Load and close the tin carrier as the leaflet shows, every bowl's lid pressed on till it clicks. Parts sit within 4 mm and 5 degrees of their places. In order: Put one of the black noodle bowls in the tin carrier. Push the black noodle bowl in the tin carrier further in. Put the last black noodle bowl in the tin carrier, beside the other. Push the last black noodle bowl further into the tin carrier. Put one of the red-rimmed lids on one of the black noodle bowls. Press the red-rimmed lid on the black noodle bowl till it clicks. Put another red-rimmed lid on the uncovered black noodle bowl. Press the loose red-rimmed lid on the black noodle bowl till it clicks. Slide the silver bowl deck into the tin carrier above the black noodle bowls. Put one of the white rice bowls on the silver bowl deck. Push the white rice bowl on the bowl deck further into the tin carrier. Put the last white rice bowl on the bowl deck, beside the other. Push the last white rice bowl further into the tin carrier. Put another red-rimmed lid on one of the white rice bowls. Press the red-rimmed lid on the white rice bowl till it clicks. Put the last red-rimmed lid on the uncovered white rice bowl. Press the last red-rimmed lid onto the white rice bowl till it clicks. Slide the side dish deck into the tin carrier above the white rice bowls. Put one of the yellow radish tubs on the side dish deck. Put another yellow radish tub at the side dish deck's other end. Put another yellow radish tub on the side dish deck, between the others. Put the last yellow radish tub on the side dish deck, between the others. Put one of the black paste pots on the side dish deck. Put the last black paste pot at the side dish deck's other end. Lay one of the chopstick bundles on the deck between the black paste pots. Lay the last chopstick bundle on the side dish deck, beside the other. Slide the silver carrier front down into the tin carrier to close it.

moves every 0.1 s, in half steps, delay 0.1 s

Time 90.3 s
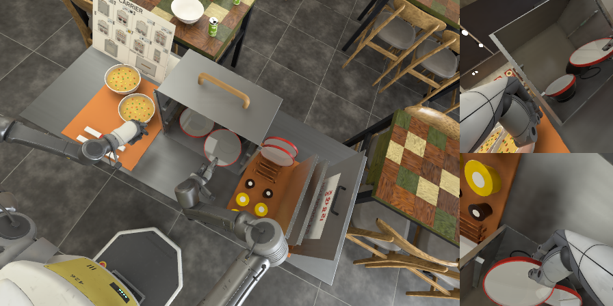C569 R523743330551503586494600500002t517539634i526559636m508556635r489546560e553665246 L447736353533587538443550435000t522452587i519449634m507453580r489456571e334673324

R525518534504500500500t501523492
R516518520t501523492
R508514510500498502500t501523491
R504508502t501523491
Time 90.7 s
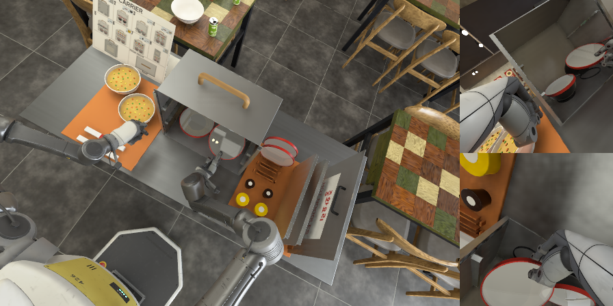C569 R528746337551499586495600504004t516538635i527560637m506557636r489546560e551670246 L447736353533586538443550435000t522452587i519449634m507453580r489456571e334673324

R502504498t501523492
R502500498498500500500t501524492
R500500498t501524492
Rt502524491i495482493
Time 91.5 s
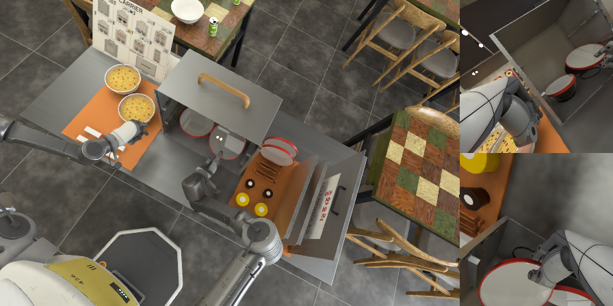C569 R528747337550499586495600504007t516536634i528562638m507557636r489546560e551672246 L447736353533586538443550435000t522452587i519449634m507453580r489456571e334673324

Rt500499500i500500499m500501499
Rm500501500
Rt499496499i499504499m500506499r500500501
Rt499493500i500510499m500511500r500498505
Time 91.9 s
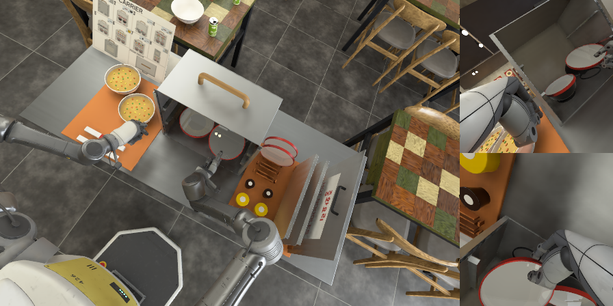C569 R528747338550500586495600503010t516535634i528562637m507559636r489546560e551671246 L447736353533586538443550435000t522452587i519449634m507453580r489456571e334673324

Rt498489499i498514498m500512499r500499506
Rt499492500i499509499m500509500r500499506
Rt500498500i499502500r500499506
Rt500502500
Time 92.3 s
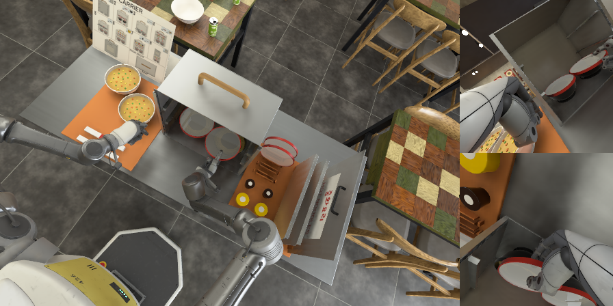C569 R528747338550500586495600503033t514525634i526575635m507572635r489545567e551671246 L447736353533586538443550435000t522452587i519449634m507453580r489456571e334673324

Rt501504500i500498500r500499503
R500498498498500502500
R500500498496500502500r500500501e494490506
R500500496494500502500
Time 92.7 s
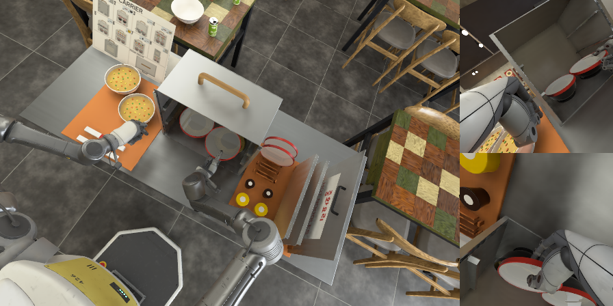C569 R528747338550501586494600502028t515528634i526573635m507573635r489543571e551671246 L447736353533586538443550435000t522452587i519449634m507453580r489456571e334673324

R500502496490500502500
R502504496486500504500
R500502498484500504500
R500502498484500504500
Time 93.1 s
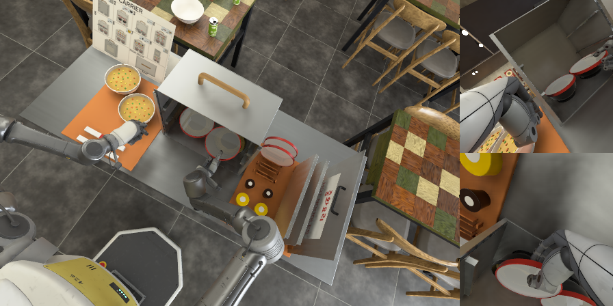C569 R528749337550509586492600494028t515529634i526573635m507573635r489544571e551668248 L447736353533586538443550435000t522452587i519449634m507453580r489456571e334673324

R496502492484500504500
R494502486486500504500
R490500476488500502500
R483498468492500502500
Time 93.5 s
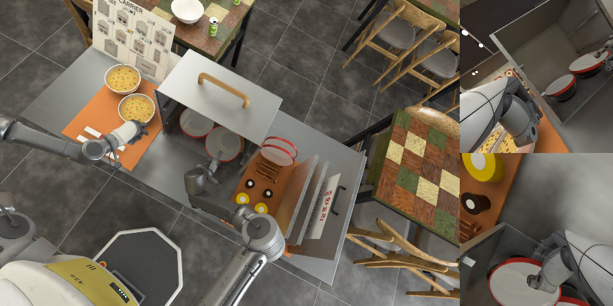C569 R527750336549519585489598484029t515528634i526573635m507573635r489544571e550663249 L447736353533586538443550435000t522452587i519449634m507453580r489456571e334673324

R475494456494500504500
R469486447494500504500
R465478441492500504500
R465474439492502504500
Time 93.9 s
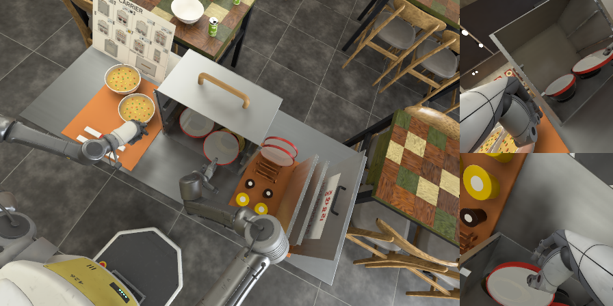C569 R522749327548525584487597479028t515528634i526573635m507573635r489544571e551660248 L447736353533586538443550435000t522452587i519449634m507453580r489456571e334673324

R469474445492502504500
R477480458494500504500
R485486472496500502500
R494492484
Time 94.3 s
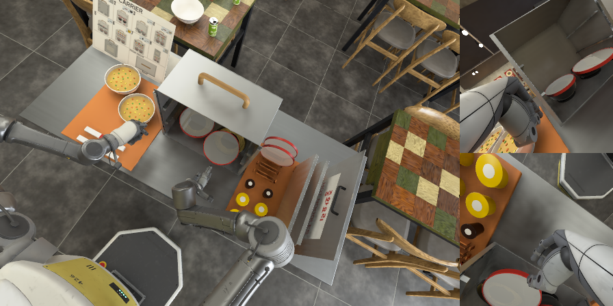C569 R516744317548530583484595474028t515529634i526573635m507573635r489544571e552655246 L447736353533586538443550435000t522452587i519449634m507453580r489456571e334673324

hold
hold
hold
R504492494502510506500
R512484490506520514500
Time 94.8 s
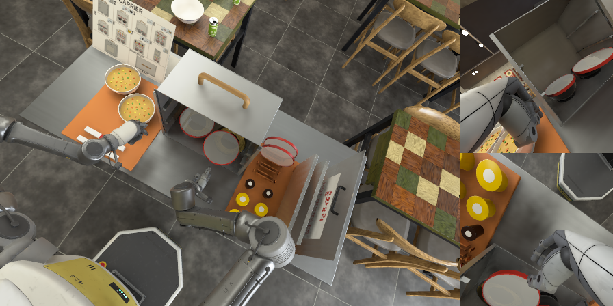C569 R515744316548531582484595474028t515529634i526573635m507573635r489544571e552654246 L447736353533586538443550435000t522452587i519449634m507453580r489456571e334673324

R522474484508530522500
R530466479512538526500 L506496494
R534460479515546530500e535494459 L518496490500498500500
R538458479517552534500e533492457 L536498483
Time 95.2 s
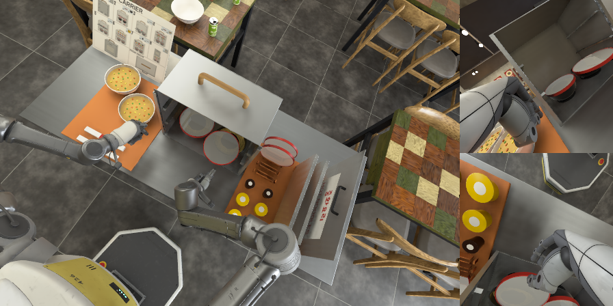C569 R520739313559534573467593484028t515529634i526573635m507573635r489544571e558654241 L447736353533586538443550435000t522452587i519449634m507453580r489456571e335673324

R540454479517554536500e537494451 L560500475500496500500e557544529
R540454479517554536500 L579498469500494500500e581560535
R542456477515552536500 L597498462500492500500e603574536
R542456477515552534500 L605500456502492500500e619576534
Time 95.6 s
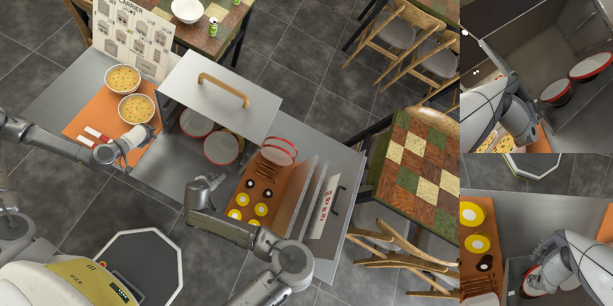C569 R528731308573544552444582511028t515529634i526573635m507573635r489544571e565653231 L458736349532587538445550433000t522452587i519449634m507453580r489456571e345681329

R542454477517552534500 L607498456502492500500e629568528
R544454479517552534500 L607496456502492500500e634564518
R544454477517552536500 L607498456500492500500e636558508
R544454477517552536500 L607498456500492500500e638552497
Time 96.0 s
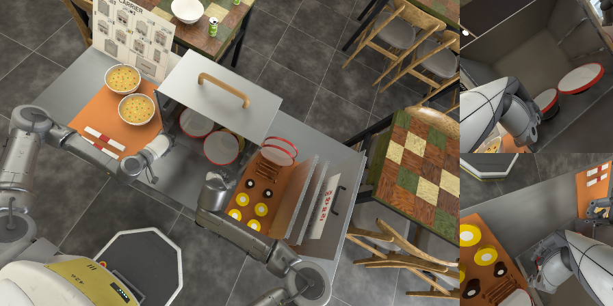C569 R537723303576558529435563542028t515529634i526573635m507573635r489544571e572651219 L480736341530586540449550431000t522452587i519449634m507453580r489456571e370696335

R544454477515554534500 L607498456502492500500e638542489
R544454477515552534500 L607498458502492500500e634534482
R546454477517552534500 L605498462500492500500e628526476
R546454475517552534500 L602498472500492500500e616518472
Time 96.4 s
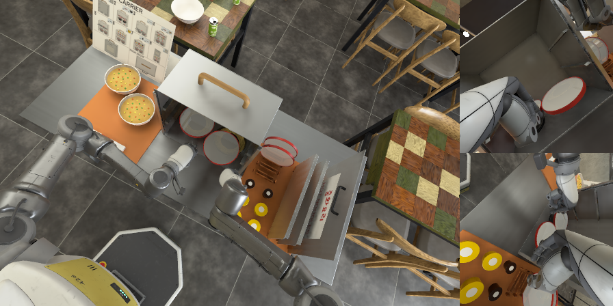C569 R546714298566575509443541571028t515529634i526573635m507573635r489544571e577649206 L503737333528586542453550428000t522452587i519449634m507453580r489456571e397705333

R546454475515554534500 L592500494e594506476
R546454477515554536500 L582502521502496500500e572494483
R546456477517552536500 L565506547e548488491
R546456477517552534500 L551506563e528484499
